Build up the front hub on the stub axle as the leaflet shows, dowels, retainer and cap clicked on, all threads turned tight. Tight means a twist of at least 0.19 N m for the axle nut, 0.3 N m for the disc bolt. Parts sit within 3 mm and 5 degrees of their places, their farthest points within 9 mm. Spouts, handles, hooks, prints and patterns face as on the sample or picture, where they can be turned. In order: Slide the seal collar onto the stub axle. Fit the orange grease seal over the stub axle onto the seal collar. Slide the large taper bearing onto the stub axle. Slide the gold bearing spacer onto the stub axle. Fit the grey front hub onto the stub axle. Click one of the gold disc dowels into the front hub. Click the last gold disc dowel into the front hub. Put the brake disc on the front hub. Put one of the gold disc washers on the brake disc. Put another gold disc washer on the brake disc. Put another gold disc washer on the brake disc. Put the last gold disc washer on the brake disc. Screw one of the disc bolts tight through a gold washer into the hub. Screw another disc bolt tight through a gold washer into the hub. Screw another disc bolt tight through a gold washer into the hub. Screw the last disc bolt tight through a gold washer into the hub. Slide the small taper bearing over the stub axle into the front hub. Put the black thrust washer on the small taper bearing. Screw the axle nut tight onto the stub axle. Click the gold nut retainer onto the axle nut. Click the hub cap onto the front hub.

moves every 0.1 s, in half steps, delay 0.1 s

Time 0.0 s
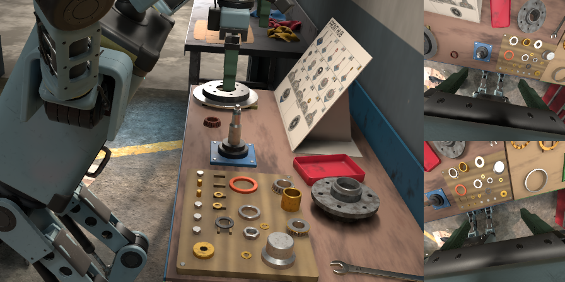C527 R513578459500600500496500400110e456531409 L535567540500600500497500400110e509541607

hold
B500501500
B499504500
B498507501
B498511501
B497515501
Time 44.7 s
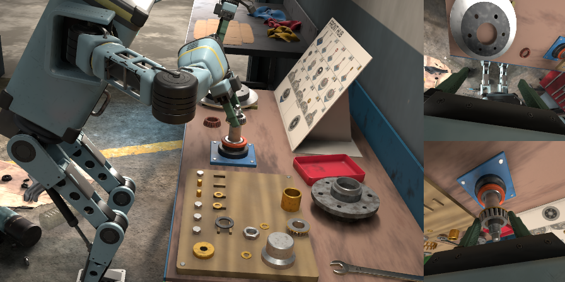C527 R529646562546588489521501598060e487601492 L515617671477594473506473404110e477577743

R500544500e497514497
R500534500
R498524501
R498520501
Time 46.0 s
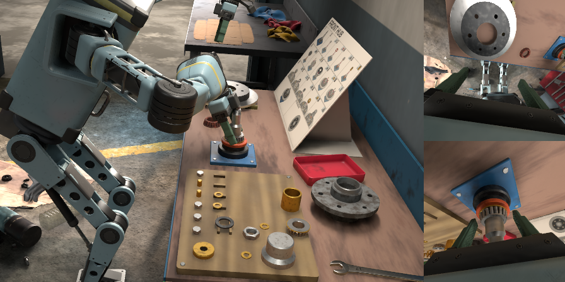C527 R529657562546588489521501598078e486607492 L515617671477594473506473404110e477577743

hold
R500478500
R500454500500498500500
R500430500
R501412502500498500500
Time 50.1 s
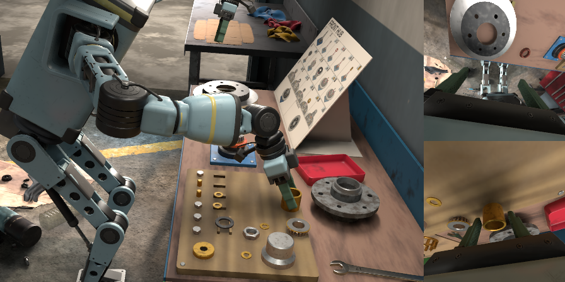C527 R561662494546589493514501599059e462603475 L515617671477594473506473404110e477578743

R498500501500500500460
R500500500500500500460
R500500500500500500490
R500500500500500500490
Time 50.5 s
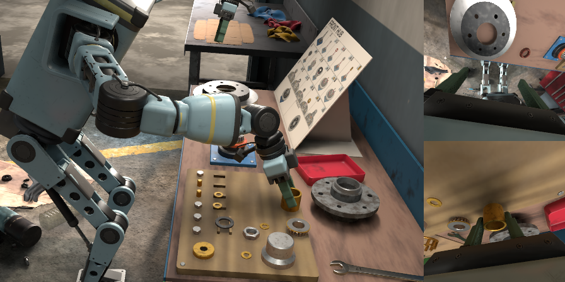C527 R561662494546588493514501599045e461603475 L515617671477594473506473404110e477578743

R500500500500500500490
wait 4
R499476504500498500500
R496452512500496500500
R485438537500496500500
R472438562
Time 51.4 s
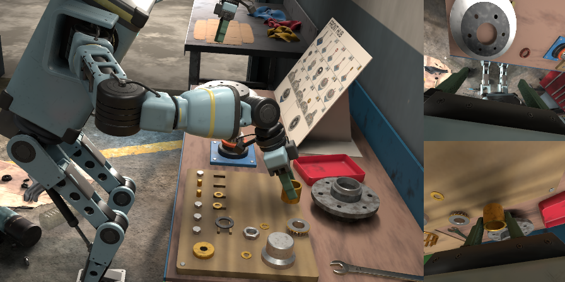C527 R560656496546589494512501599045e461602474 L515617671477594473506473404110e477578743

R465442579500498500500
R461448585
R461452587e509484503
R461452587
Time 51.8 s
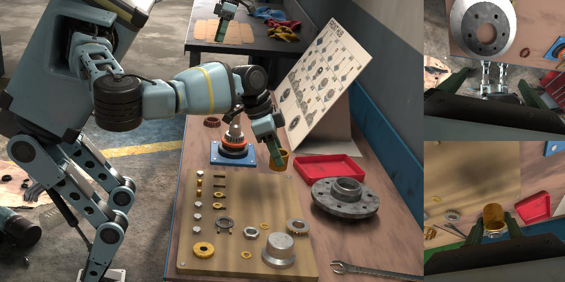C527 R552644513546588494511501599045e460599474 L515617671477594473506473404110e477578743

R460454589
R460454589
R460452589
R460452589
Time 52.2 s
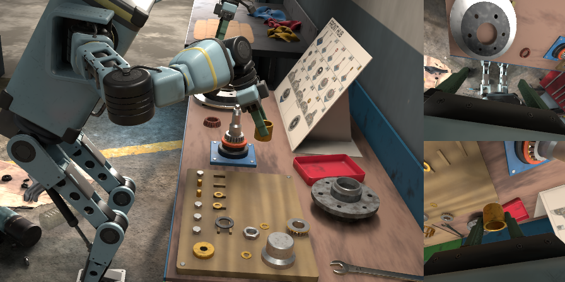C527 R543633532547588494511501599045e465596476 L515617671477594473506473404110e477577743

R460454589e553478533
R462454589e557474538
R459466587e559478546
R462482582e559486550
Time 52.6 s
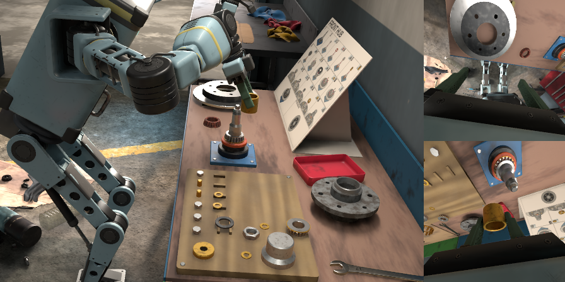C527 R534623551547588494511501599045e477592483 L515617671477594473506473404110e477577743

R474502561e542494537
R482516535
R492514515
hold
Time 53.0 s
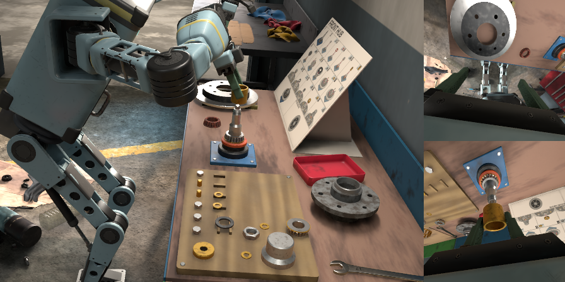C527 R529624562547588494511501599045e486591491 L515617671477594473506473404110e477577743

hold
hold
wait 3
R500512500
R498528501
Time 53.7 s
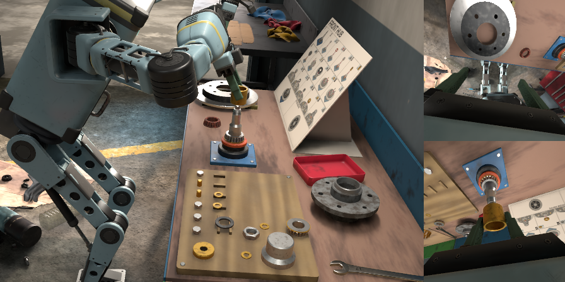C527 R529625563547588494511501599045e486591491 L515617671477594473506473404110e477577743

R498544501
R500554500
R500560500
R500558500
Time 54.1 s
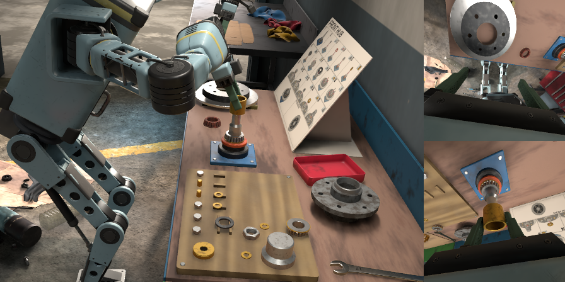C527 R529634563546588494511501599045e486596490 L515617671477594473506473404110e477577743

R498550501
R498540501
R498532501
R500524500
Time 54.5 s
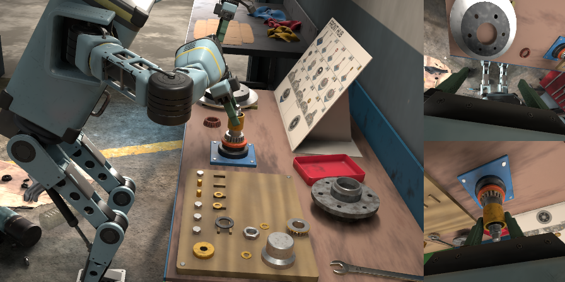C527 R529645563547588494511501599045e485602490 L515617671477594473506473404110e477577743

R500512500
hold
hold
R500500500500500500514
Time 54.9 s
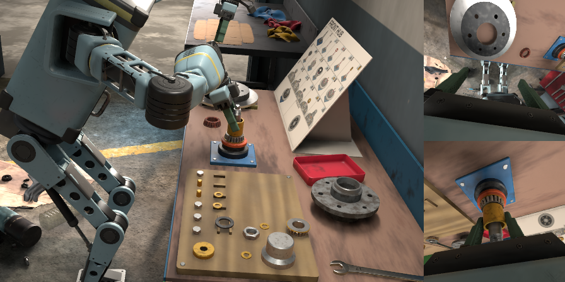C527 R529648563547588495511500599045e484603490 L515617671477594473506473404110e477577743

hold
hold
hold
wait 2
R500478500e503484501
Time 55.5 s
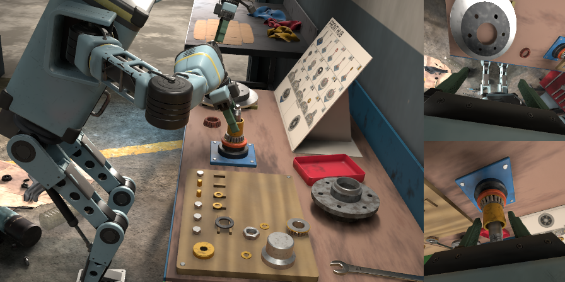C527 R529648563547588495511500599059e484604490 L515617671477594473506473404110e477577743

R500452500e504470501
R500428500e504460501
R506416494
R528424476
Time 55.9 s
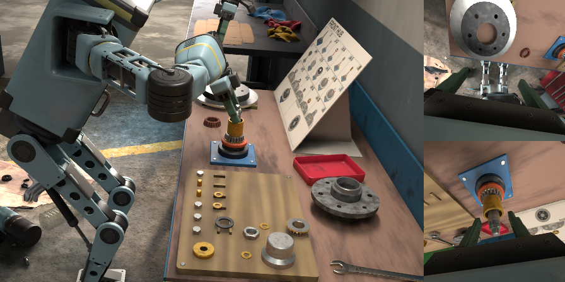C527 R529639563547588494511500599059e485598490 L515617671477594473506473404110e477577743

R550448454498502501533
R563478437500504500500
R570504430500506500500
R573514427500508500500
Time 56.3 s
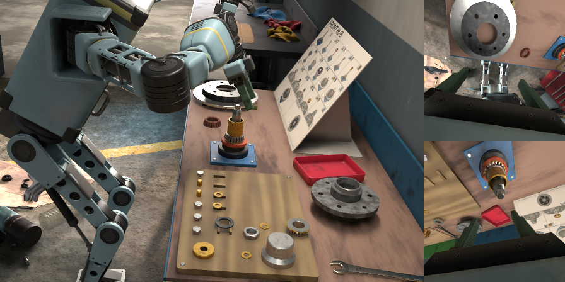C527 R538627554546588493512501599078e482593487 L515617671477594473506473404110e477577743

R575514429500506500500
R573514429499506498500
R573516429499506498500e500500500
R573514429499506498500
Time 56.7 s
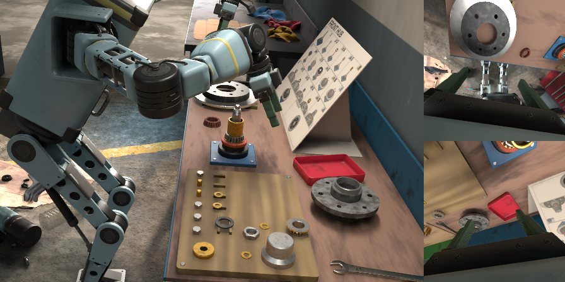C527 R554630538545589491517501599092e479596485 L515617671477594473506473404110e477577743

R573512429499506498500
R573514429499506498500
R574516431500506500500
R574514431500506500500
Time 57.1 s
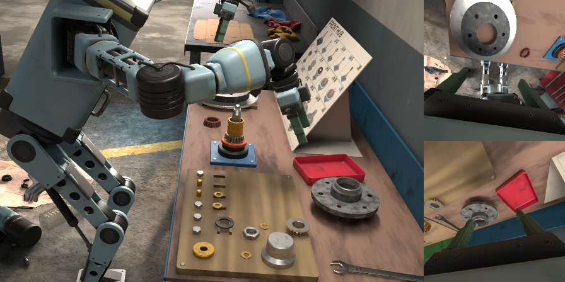C527 R571634523545589489522501598092e481596486 L515617671478594473506473404110e477577743

R572514432499506498500
R570514432499506498500
R566512438499506498500
R554508453
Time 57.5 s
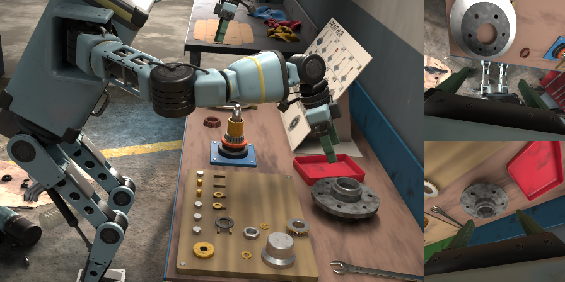C527 R587637507544589487526501597092e488597492 L515617671478594473506473404110e477577743

R538506468497502499500
R518502485
R506500498499502498500
hold
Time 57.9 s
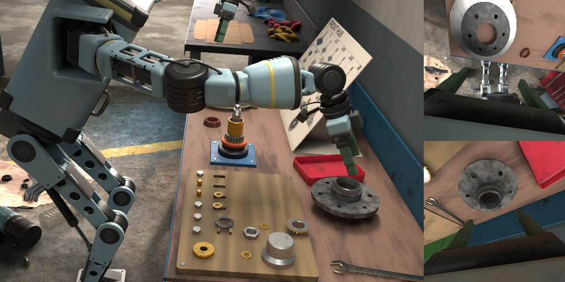C527 R595638500544589486528502596092e494597499 L515617671477594473506473404110e477577743

R500500500500500500500
hold
hold
hold
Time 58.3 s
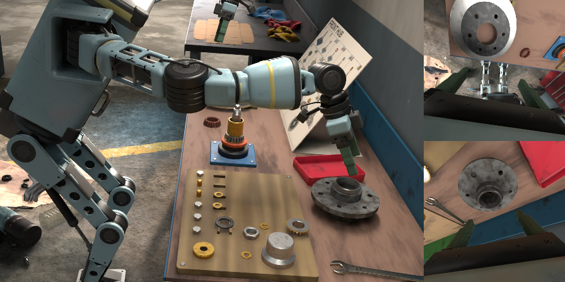C527 R595638499544588485528502596092e494597499 L515617671477594473506473404110e477577743

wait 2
R500510500500508500496
R499520498500516500500
R499532496500524500500
R498540494500528500500
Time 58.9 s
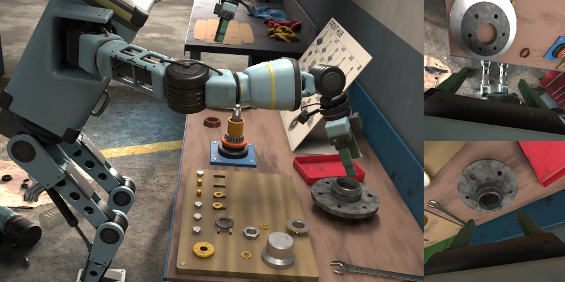C527 R595640499543588483534501594088e494598499 L515617671477594473506473404110e477577743

R498546494500524500500
R499544496500518500500
R499544496500510500500
R500544500
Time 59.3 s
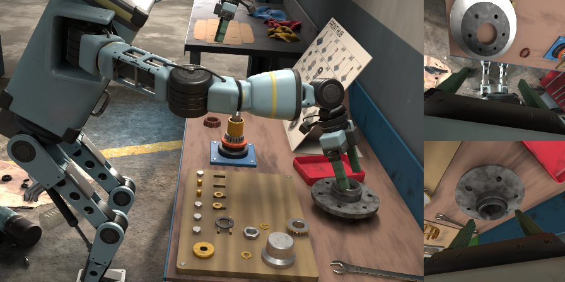C527 R595650498540588476550501586088e495601502 L515617671477594473506473404110e477577743

R500532500
R500520500
hold
hold
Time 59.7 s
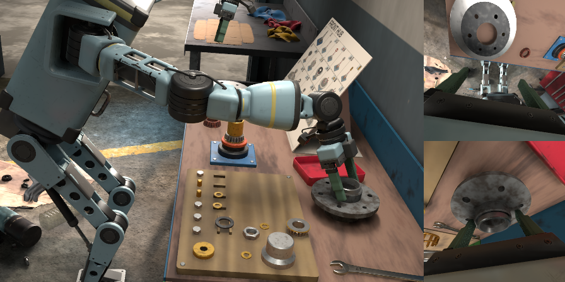C527 R595657498540588475551501586088e496605503 L515617671477594473506473404110e477577743

R498500501500500500460
R498500501500500500460
R500500500500500500460
R503500501500500500490
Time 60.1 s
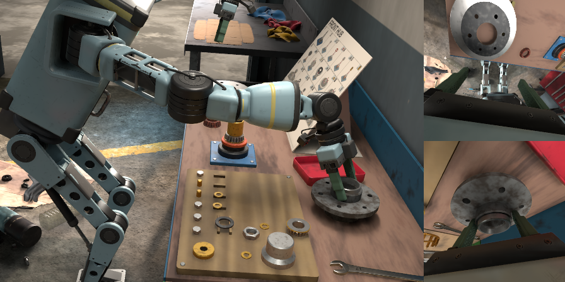C527 R594657498540588475551501586073e495605502 L515617671477594473506473404110e477577743

R503500501500500500490
R501500502500500500490
hold
hold
hold
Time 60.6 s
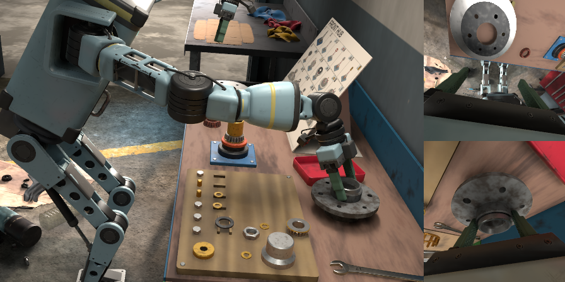C527 R594657498540588475551501586073e495605502 L515617671477594473506473404110e477577743

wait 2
R501478504500492500500
R500454506500484500500
R491422518500478500500
R478392530501474496500e477454461
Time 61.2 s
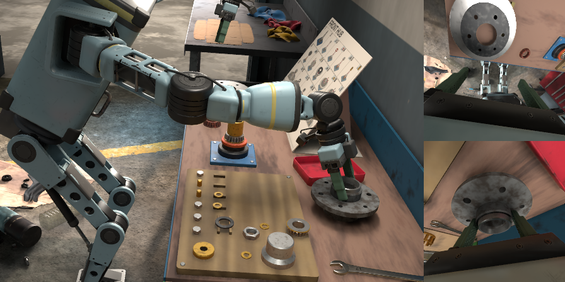C527 R594656498539590479544502590073e495604501 L516617670477594473506474404110e477577743

R465386539500470494500
R459414541498468494500
R456434546501466496500
R449440555501466496500
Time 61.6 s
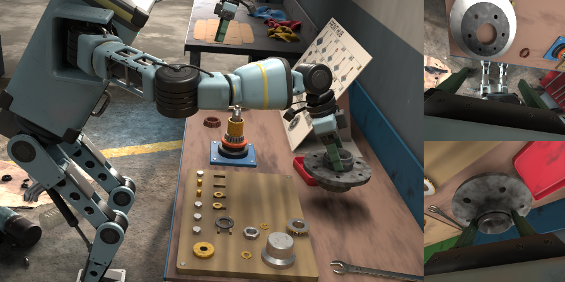C527 R587640506543589488522502598073e489598493 L515617671477594473506473404110e477577743

R444432561501466496500
R440430562501464496500
R440430562500464494500
R442432559500466494500
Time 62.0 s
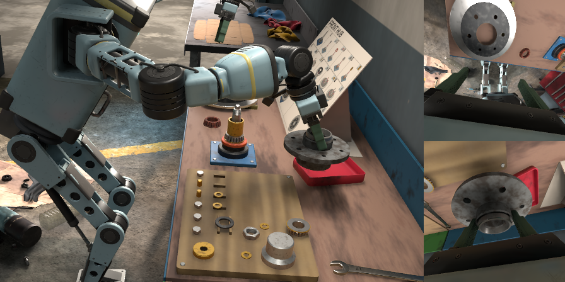C527 R575632519544590501495502600073e481596486 L516617671477593473506473404110e477577743

R442432559503466495500
R440434560503466495500
R440432560501466496500
R439432558501466496500
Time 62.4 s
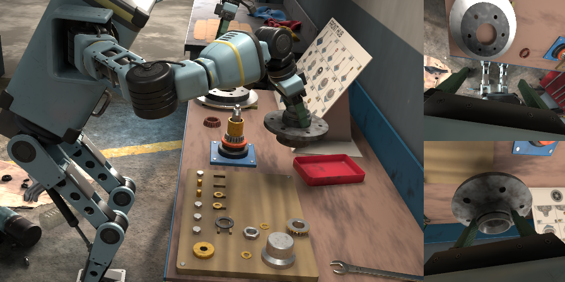C527 R562624531542590513469501595073e476594482 L516617671477593473506473404110e477577743

R441434558503466495500e487482492
R443440557503466495500e489484493
R444444554503466495500e489486493
R441452556503468495500e492492494
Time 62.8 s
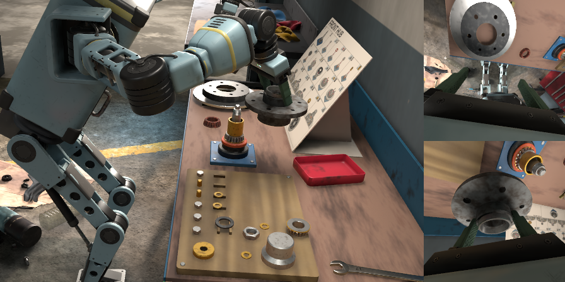C527 R550616543537590524445501584073e474592481 L515617671477593473506473404110e477577743

R435460559503468495500e495488497
R429470566501466497500e497494497
R432472563503466497500e501488502
R439478556503470497500
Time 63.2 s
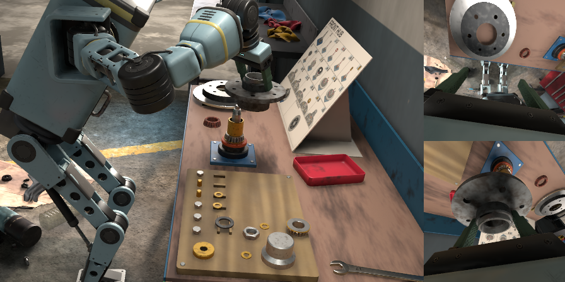C527 R536613556530589533426501567073e473590481 L515617671477594473506473404110e477577743

R458488537501480497500
R475496519501488497500
R491492505
hold
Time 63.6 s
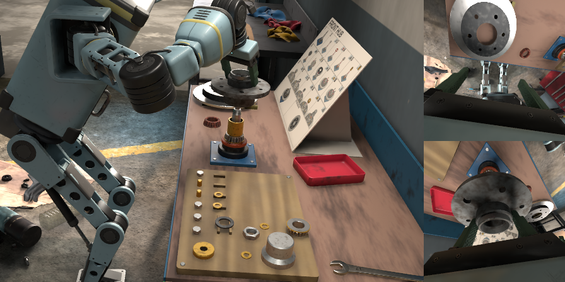C527 R528615563526589537417501555073e474591481 L515617671477594473506473404110e477577743

hold
R496480499
hold
R496482499504500499500
hold
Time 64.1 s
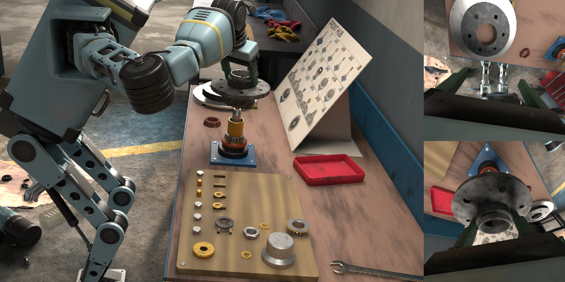C527 R529615563526589537417501556073e474591481 L515617671477594473506473404110e477577743

R497480499
hold
hold
hold
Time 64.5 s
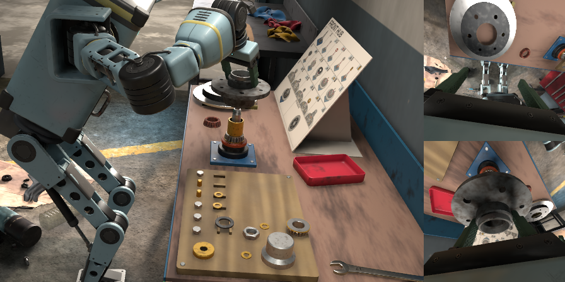C527 R529615563526589538417500556073e474591481 L515617671477594473506473404110e477577743

hold
hold
R494478500
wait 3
R496496499
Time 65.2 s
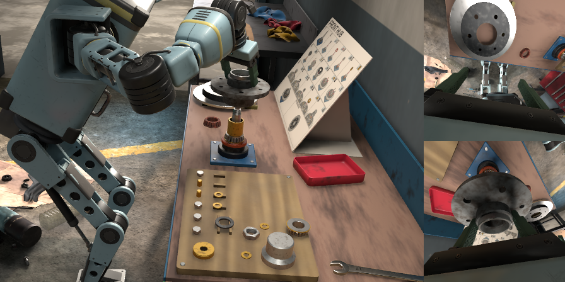C527 R528615564526589538417500556073e474591481 L515617671477594473506473404110e477577743

R496512501499500498500
R494530500
R496536499
R495542497
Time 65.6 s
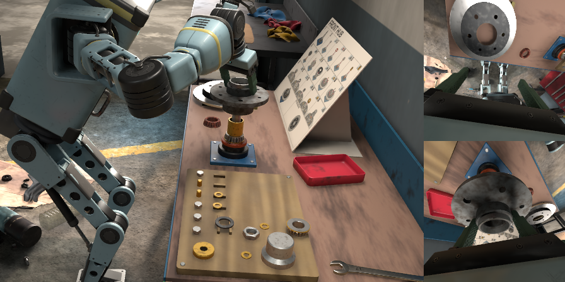C527 R528622564526589537417501556073e473593480 L515617671477594473506473404110e477577743

R496540499
R494540500
R495536497e491512497
R495524497e493506498
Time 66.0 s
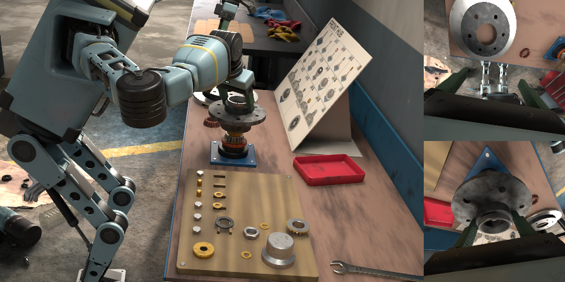C527 R528635564526589537417501556073e471598479 L515617671477594473506473404110e477577743

R496510499e495504497
R496500499e498502501
R496498499e495500497
R497494499e499496503
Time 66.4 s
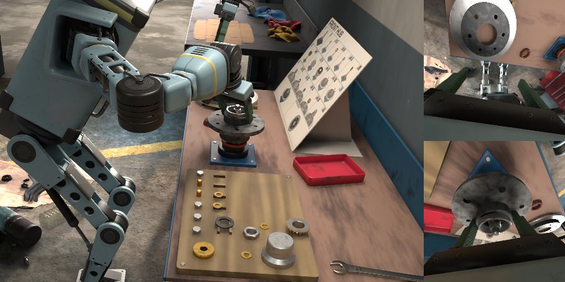C527 R528642564525589537417500556073e470601479 L515617671477594473506473404110e477578743

R497490499e499498503
R497490499e498496501
R496490499e498496501
R496488499e495498497
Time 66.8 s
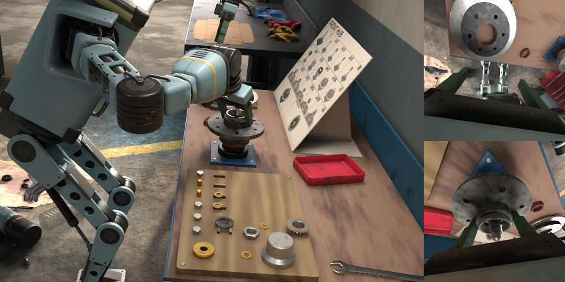C527 R528644564525589537417500556073e470601479 L515617671477593473506473404110e477577743

R494488500e496500499
Re499496498
Re500494500
R497480499e497492499
